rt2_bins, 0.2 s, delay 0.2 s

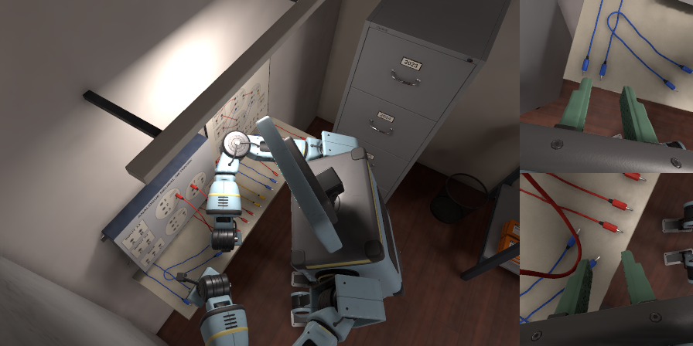R 418 -16 143, 3 -36 -93, -100 -9 0, 33. L 502 179 209, 42 -22 -88, -46 -89 0, 32. Base. Camera 289 449 1346, 1 -54 -84, -100 -3 1

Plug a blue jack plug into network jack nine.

0 141 131 104 126 128 103 178 151 130 120 123 119 115 181 128 128 128
